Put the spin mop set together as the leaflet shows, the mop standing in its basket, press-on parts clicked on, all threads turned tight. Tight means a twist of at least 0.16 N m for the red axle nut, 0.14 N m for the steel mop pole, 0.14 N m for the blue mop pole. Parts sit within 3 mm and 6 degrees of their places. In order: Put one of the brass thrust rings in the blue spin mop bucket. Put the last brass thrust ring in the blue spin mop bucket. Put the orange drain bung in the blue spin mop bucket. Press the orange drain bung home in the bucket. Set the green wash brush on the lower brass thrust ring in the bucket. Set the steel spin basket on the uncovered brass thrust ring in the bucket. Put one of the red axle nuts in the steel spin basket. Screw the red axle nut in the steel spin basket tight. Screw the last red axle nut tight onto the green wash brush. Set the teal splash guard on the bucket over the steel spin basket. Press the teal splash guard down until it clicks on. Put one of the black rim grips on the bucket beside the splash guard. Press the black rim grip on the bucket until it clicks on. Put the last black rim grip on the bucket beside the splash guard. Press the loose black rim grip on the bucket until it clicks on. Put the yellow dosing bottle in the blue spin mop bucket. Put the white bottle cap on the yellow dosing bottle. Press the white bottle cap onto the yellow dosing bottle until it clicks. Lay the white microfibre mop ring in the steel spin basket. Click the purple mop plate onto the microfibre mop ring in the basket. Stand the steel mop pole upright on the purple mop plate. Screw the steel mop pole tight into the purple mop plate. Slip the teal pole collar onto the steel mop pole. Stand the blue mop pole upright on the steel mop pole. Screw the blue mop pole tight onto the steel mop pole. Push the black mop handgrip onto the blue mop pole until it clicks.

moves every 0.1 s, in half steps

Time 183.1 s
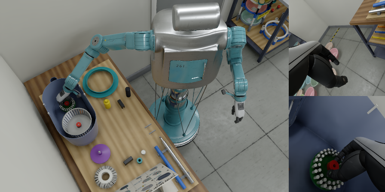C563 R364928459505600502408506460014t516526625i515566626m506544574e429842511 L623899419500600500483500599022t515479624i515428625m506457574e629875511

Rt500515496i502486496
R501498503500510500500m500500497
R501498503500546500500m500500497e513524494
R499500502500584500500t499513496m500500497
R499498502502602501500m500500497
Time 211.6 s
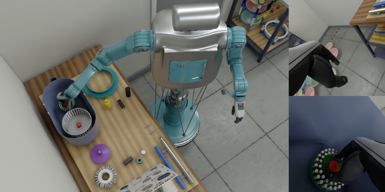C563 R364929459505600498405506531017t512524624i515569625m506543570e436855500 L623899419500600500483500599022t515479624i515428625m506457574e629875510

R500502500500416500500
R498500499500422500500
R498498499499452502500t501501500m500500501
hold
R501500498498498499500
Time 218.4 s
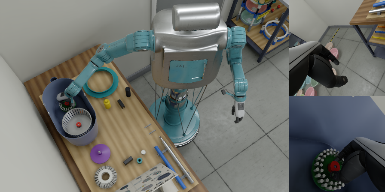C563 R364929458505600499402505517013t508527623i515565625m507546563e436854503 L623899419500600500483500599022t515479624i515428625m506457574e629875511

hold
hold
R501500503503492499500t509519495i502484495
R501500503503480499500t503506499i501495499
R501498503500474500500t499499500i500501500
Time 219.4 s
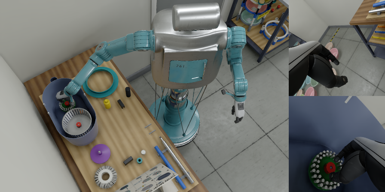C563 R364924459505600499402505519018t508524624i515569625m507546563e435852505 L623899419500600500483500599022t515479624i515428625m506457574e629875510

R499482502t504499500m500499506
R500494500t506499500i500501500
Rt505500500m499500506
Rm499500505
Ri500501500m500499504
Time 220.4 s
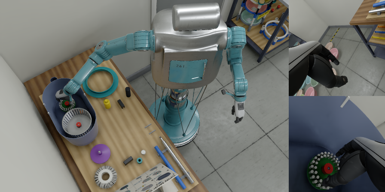C563 R364922459505600499402505519064t515500626i518595627m504564616e434851506 L623899419500600500483500599022t515479624i515428625m506457574e629875510

Ri506511497m502542509
Rm503519500
hold
Ri501501500
hold
hold
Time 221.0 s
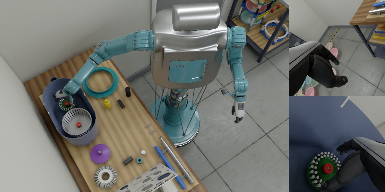C563 R364922459505600499402505519096t515488623i524606624m507606625e434851506 L623899419500600500483500599022t515479624i515428625m506457574e629875510

hold
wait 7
R504482505498502499500t500510501i500490501m500494500
R510464511499504497500t500515501i500485501m500488500
R514450519500504496500t500515501i500485501m500487500
R518444521499504494500t500512500i500488500m500488500
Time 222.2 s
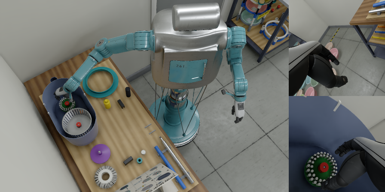C563 R366915461507600499403507521078t515501624i524592625m507596625e434849511 L623899419500600500483500599022t515479624i515428625m506457574e629875510

R521434523499504494500t500513500i500487500m500488500
R523428524499506494500t500513500i500488500m500488500
R523424524499506494500t500513500i500488500m500488500e503476537
R523426527500506493500t500510500i500488500m500488500e502474534
R526428530498506492500t500509500i500488500m500488500
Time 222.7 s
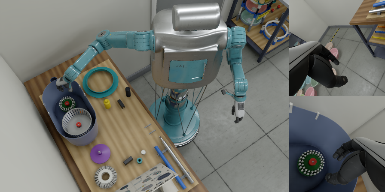C563 R372896468512599497404512526042t515519624i524574625m507578625e436844521 L623899419500600500483500599022t515479624i515428625m506457574e629875510

R530434535498508492500t500509500i500495500m500488500
R535446546498510489500t500502500i500496500m500495500
R538460555498510489500t500503500m500496500
R542482565498508489500i500497500
R541504566496504488500t501511497i499494498m500495498
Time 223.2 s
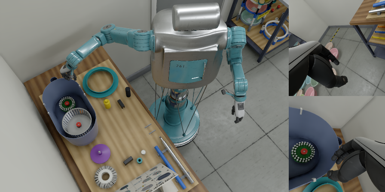C563 R382883480520598493408521533026t515525625i524566625m507567625e443842531 L623899419500600500483500599022t515479624i515428625m506457574e629875511

R532534558498496489500t500503500i500499500m500499500e550522529
R519558548499488490500t500500501i500501500e549530517
R511572538498482492500t500496501
R507576533499480494500
R506578532500480496500
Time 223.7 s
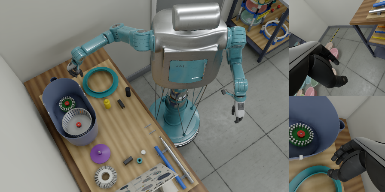C563 R388898493529596493407529522023t515528624i523566625m507566625e454848537 L623899419500600500483500599022t515479624i515428625m506457574e629875511

R507578530500480496500
R507576530499480494500
R505574529498480496500
R504566527499482497500
R505558522499484497500
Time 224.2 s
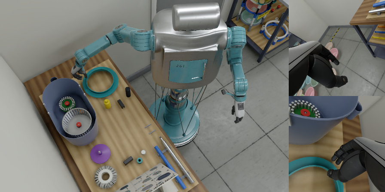C563 R390918501534594499406534505024t515527624i523566625m507566625e459851537 L623899419500600500483500599022t515479624i515428625m506457574e629875511

R504546519499488497500
R505536515499490497500
R502518508
R499506502
hold
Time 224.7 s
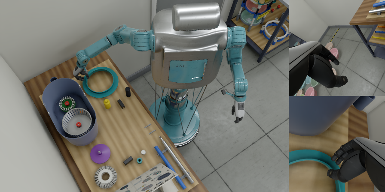C563 R391925504535594501407535498024t515527624i523566625m507566625e459852536 L623899419500600500483500599022t515479624i515428625m506457574e629875511

hold
R502520501
R503540499t500502500i500498500m500498500
R503546499t500504500i500499500
R500538500t500502500
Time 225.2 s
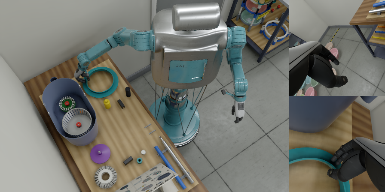C563 R391933504536593501407536498020t515529624i523565625m507565625e459854534 L623899419500600500483500599022t515479624i515428625m506457574e629875511

R500522500t500504499i500499499m500498499
Rt500499500i500499500m499500500
Rm500500501
Ri501501501m500501501
hold
Rt500502501i500499501m500497500
Rt500504500i500496500m500494499
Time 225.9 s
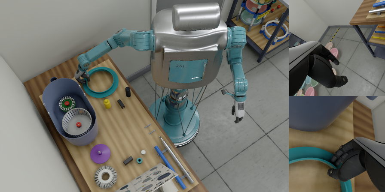C563 R391935504535594501406535498018t515530625i524563625m506563626e459855533 L623899419500600500483500599022t515479624i515428625m506457574e629875511

Rt500505500i500496500m500494500
Rt500506500i500495500m500495500
Ri500495500m500495500
Rt500505500i500495500m500495500
Rt500505500i500494500m500495500
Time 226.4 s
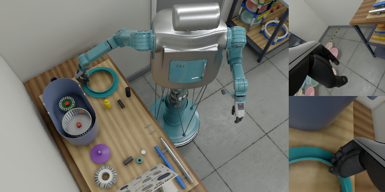C563 R391935504535594501406535498003t515536625i524555625m506555625e459855533 L623899419500600500483500599022t515479624i515428625m506457574e629875511

Rt500501500i500495500m500495500
Rt500504498i499499499m500499499
Rt501510496i499497498m500497497
Rt501517494i498495497m499495496
Ri498494497m499493496
hold
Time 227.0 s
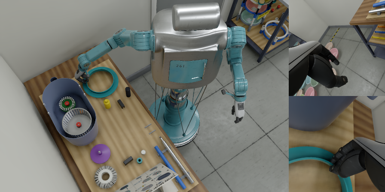C563 R391935504535594501406535498000t515539624i523554625m506554625e459855533 L623899419500600500483500599022t515479624i515428625m506457574e629875511

R500496500
R500474500t502514495
R501450498
R506432494500500500500
R514420490500498500500
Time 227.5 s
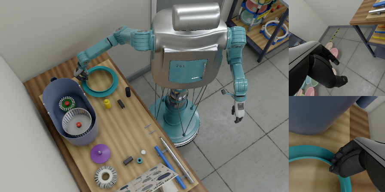C563 R391926504535594501406535498001t515538624i523554625m506554625e460852537 L623899419500600500483500599022t515479624i515428625m506457574e629875511

R523406479e516484524
R531396470501496498500e518494516
R534390465499496497500e514504504
R531388463e501496503
R524392451499506497500
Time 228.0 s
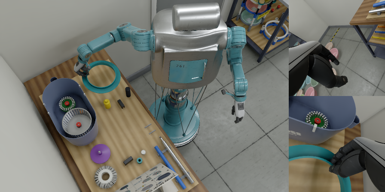C563 R399898496534594501406534495001t516538624i523554625m506554625e464850541 L623899419500600500483500599022t515479624i515428625m506457574e629875510

R512400436501514498500
R490420418499528497500e423490461
R472442402499542497500e405490437
R457466397499552497500e401488421
R445484396501556498500e402472416
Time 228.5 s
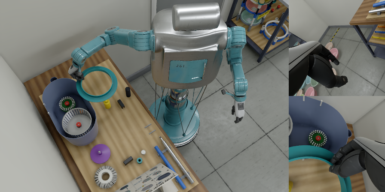C563 R395880474534594491409535523000t515538624i523554625m506554625e444847528 L623899419500600500483500599022t515479624i515428625m506457574e629875511

R442496397498558499500t500515494i500494498e407458415
R442498397498554499500e417450410
R442488397500540500500e424436407
R443476395499522502500e435430404
R446466399499502502500e450432407
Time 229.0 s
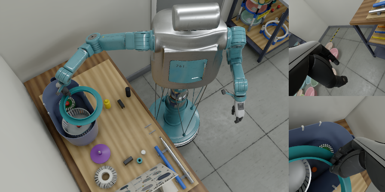C563 R380877446528594480426535557000t515538624i524553625m506554625e422832504 L623899419500600500483500599022t515479624i515428625m506457574e629875511

R450462407497488501500e463434413
R463488427497484501500
R476514452497486501500
R488518478
hold
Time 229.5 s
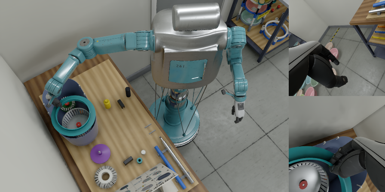C563 R371875429530594482421535550000t515538624i524553625m506554625e416820488 L623899419500600500483500599022t515479624i515428625m506457574e629875510

hold
hold
hold
R498516499499500494500
R497532501496500491500
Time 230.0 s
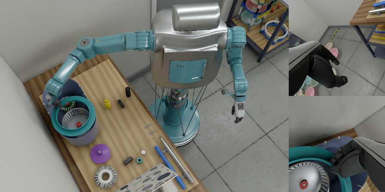C563 R371877429531593481421536549000t515538624i524553625m506554625e416820487 L623899419500600500483500599022t515479624i515428625m506457574e629875510

R496536500496500491500
R496532500496500491500
R498518499
R500506500499500497500
hold
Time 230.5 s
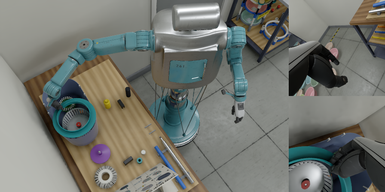C563 R370883429536591480423542549000t515538624i524553625m506554625e416820485 L623899419500600500483500599022t515479624i515428625m506457574e629875510

hold
hold
Rt502515494
Re504520498
Re508532498
R500500500e510536495
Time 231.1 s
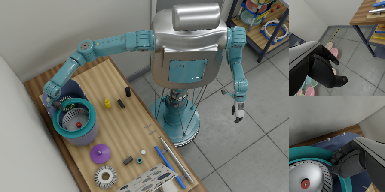C563 R370883429537591480423542549000t515538624i524553625m506554625e417824485 L623899419500600500483500599022t515479624i515428625m506457574e629875510

Re509528494
hold
hold
R502510501
R502520501499500497500
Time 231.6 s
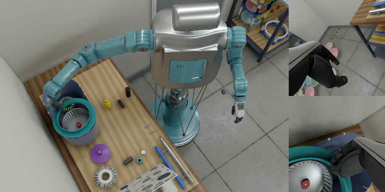C563 R371884429536591480423542549000t515538624i524553625m506554625e418827484 L623899419500600500483500599022t515479624i515428625m506457574e629875511

R500522500
R500518500
R500518500
R500516500
R500510500
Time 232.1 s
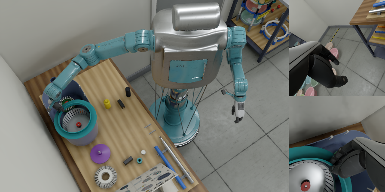C563 R371890429537591480424542549000t515538624i524553625m506554625e419829483 L623899419500600500483500599022t515479624i515428625m506457574e629875511

hold
hold
R500498500500500500500t501512497i499496499m500494498
R500494500t500504499i500499500m500498499
R500492500t500499500i500501500m500501500
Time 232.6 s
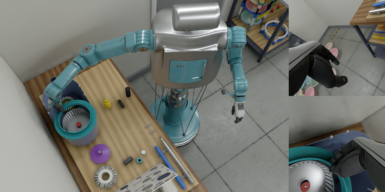C563 R371889429537591480423542549001t515537625i524554625m507554625e419829483 L623899419500600500483500599022t515479624i515428625m506457574e629875511

R500488500
R500474500t500499500i500502500m500502500
R500460500t500498500i500503500m500503500
R500456500t500494500i500507500m500507500
R502460501t500495500i500507500m500507500
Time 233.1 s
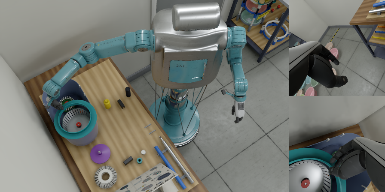C563 R371881429537591479424542549011t515533624i524559625m506559625e418827484 L623899419500600500483500599022t515479624i515428625m506457574e629875511

R502476501
R500492500
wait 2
Ri499501500
Rt500495501i499507502m500497498
Rt500482502i498521503m499486486
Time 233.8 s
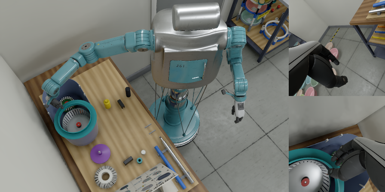C563 R371879429537591480424542549020t515529625i524567626m506561624e418826484 L623899419500600500483500599022t515479624i515428625m506457574e629875511

Rt500468501i495533501m499482469
Rt500463498i495534497m499485458
Rt500472497i494524496m500494465
Ri495512497m501500481
Rm501500493
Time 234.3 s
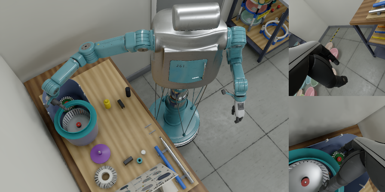C563 R371879429537591480424542549070t515489623i516605624m506544576e418826484 L623899419500600500483500599022t515479624i515428625m506457574e629875511

Rm501500497
hold
hold
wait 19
R527500484500500504500t500508502i500491502
R556500467502498508500t500511502i500489502
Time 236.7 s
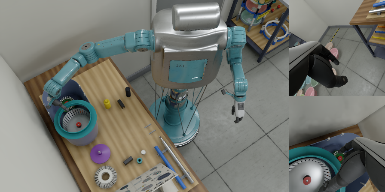C563 R374879427535591480423541548066t515491624i515601625m506544574e418827485 L623899419500600500483500599022t515479624i515428625m506457574e629875511

R580500452504494512500e504512505
R594500441503490514500t500506500i500494500e500504496
R601500434500482514500t500504500i500495500e498496485
R603498428500476514500t500503500i500495500
R602496425499466513500t500504500i500495500
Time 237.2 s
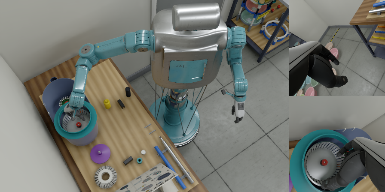C563 R400879411525596486411528536051t515501625i515591625m506544574e418827482 L623899419500600500483500599022t515479624i515428625m506457574e629875510

R599496423497458512500t500504500i500495500
R594496422495452511500t500504500i500495500
R588494421495446511500t500504500i500495500
R583494422496442510500t500504500i500495500
R576494425495442508500t500504500i500495500
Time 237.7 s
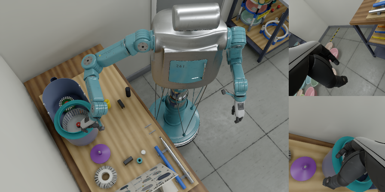C563 R423878390519598494402518490041t515507625i515583625m506544574e422832469 L623899419500600500483500599022t515479624i515428625m506457574e629875510

R573492426495442508500t500504500i500495500
R573488426495440508500i500495500
R576484421492442509500t500503500i500495500
R579482417489444510500t500504500i500495500
R579478413487444509500t500504500i500495500
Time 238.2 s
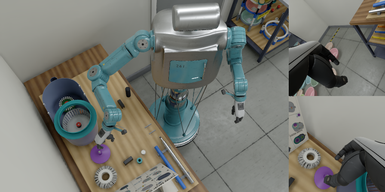C563 R444874369512599496421507440033t515512625i515575625m506544574e430838455 L623899419500600500483500599022t515479624i515428625m506457574e629875510

R577474412486446508500t500504500i500495500
R573472414486452508500t500504500i500495500
R568472420486458508500t500504500i500495500
R555476435487466506500t500505500i500495500
R540482452488476504500t500505500i500495500
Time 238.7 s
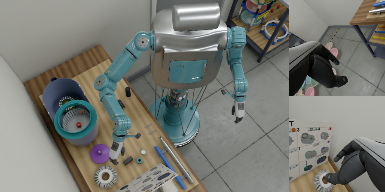C563 R461867348509599488450494414023t515518625i515568625m506544574e440839442 L623899419500600500483500599022t515479624i515428625m506457574e629875510

R522490473t500505500i500495500
Rt500505500i500495500
Rt500505500i500495500
Rt500505500i500495500
R499500502500498500500t500505500i500495500
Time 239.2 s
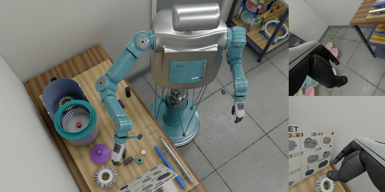C563 R463866346508599487452492412012t515525625i516561626m506544574e442839440 L623899419500600500483500599022t515479624i515428625m506457574e629875510

Rt500506500i501494500
Rt500506500i501494500
Rt500506500i501494500 B499500497
Rt500506500i501494500 B499499486
Rt499506500 B498497471
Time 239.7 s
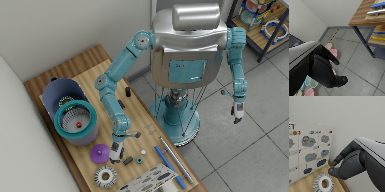C563 R458866349508599486451492413000t515533625i517553626m506544574e441839442 L621899418500600500486500599022t515479624i515428625m506457574e629875509

Rt500506500 B496496456
Rt500506500 B495495444
Rt500506500 B495494435
Rt500506500 B494494432
Rt500505498i500495498 B494494433
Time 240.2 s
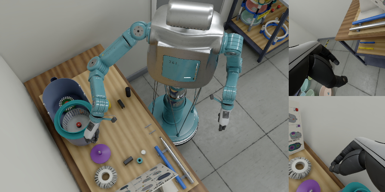C563 R424866377505599485432492427000t515540625i517552626m506544574e429839470 L597899406500600500509499600022t515479624i515428625m506457574e627875495

Rt501506498i501493498m500500497 B495494437
Rt500504498i500494498 B496495445
Rm500500497 B496496458
Rm500500497 B497498473
Rm500500497 B499499487
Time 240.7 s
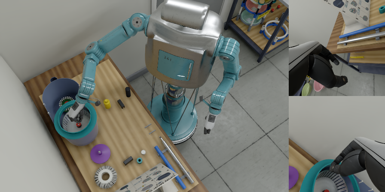C563 R404866402502599484421492439000t515540625i517551625m506544570e423839495 L580899402500600500525500597022t515479624i515428625m506457574e623875483

Ri501496499 B500499491
B500498481
Rt501504499 B499496464
Ri501496499 B498494449
B497493440
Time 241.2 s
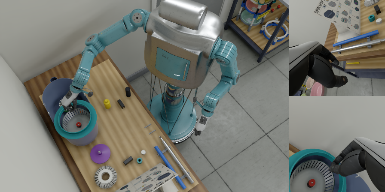C563 R390866422500599484414492450000t515539625i517551625m506544569e422839509 L565899400500600500537500593022t515479624i515428625m506457574e619875476

Rt500504498i500497499 B497492434
Ri500497499 B497492432
B497492434
B498493440
Rt501504499 B498495450
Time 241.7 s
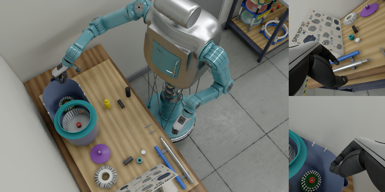C563 R372866466497599484404492472000t515539624i517550625m506544569e424839543 L536899402501600500559500581022t515479624i515428625m506457574e607875462

Ri501498499 B499496464
B499498480
Rt500504498i500499499
Rt500503499i500501500m500500501
hold
